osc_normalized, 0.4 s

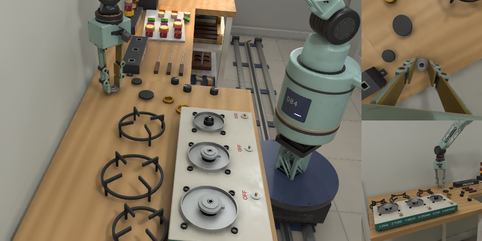R 812 -353 37, 0 0 -100, 99 13 0, 39. Base. Camera 1406 683 743, -54 -60 -59, -77 63 7

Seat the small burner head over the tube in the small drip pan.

[0.000, 0.000, 0.050, 0.000, 0.000, 0.000, 0.63, 0.000, 0.000, 0.000]
